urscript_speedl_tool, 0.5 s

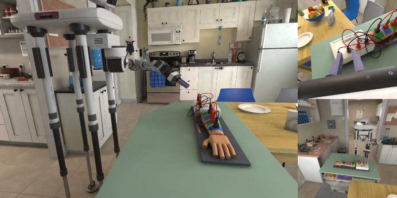R 232 223 1063, 75 54 -38, -43 -3 -90, 26. Base. Camera 392, -1 27 96, 100 3 0

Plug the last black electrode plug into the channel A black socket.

halt
